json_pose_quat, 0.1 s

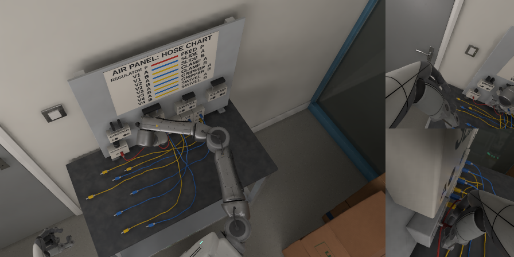R 715 -280 81, 35 9 -93, -25 -95 -19, 0, tips 18 40 123, 19 61 124, 7 49 68, -11 47 61. L 462 277 448, 15 -79 -59, -97 -24 8, 13, tips 16 -30 122, 18 -72 123, 7 -47 80, -11 -43 71. Base. Camera 10 137 1598, 36 -35 -87, -66 -75 2
{"right": {"position": [0.715, -0.280, 0.081], "rotation": [0.073, -0.973, 0.140, -0.167], "gripper": 0.000, "thumb": [0.018, 0.040, 0.123], "index": [0.019, 0.061, 0.124], "middle": [0.007, 0.049, 0.068], "ring": [-0.011, 0.047, 0.061]}, "left": {"position": [0.462, 0.277, 0.448], "rotation": [0.307, 0.712, -0.536, 0.333], "gripper": 0.013, "thumb": [0.016, -0.030, 0.122], "index": [0.018, -0.072, 0.123], "middle": [0.007, -0.047, 0.080], "ring": [-0.011, -0.043, 0.071]}, "base": [0.000, 0.000, 0.000]}

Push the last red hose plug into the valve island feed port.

{"right": {"position": [0.719, -0.281, 0.080], "rotation": [0.073, -0.973, 0.140, -0.168], "thumb": [0.022, 0.073, 0.104], "index": [0.026, 0.031, 0.101], "middle": [0.007, 0.049, 0.067], "ring": [-0.011, 0.047, 0.060]}, "left": {"position": [0.462, 0.277, 0.447], "rotation": [0.306, 0.713, -0.536, 0.332], "thumb": [0.017, -0.030, 0.123], "index": [0.018, -0.072, 0.124], "middle": [0.007, -0.047, 0.079], "ring": [-0.011, -0.044, 0.070]}}
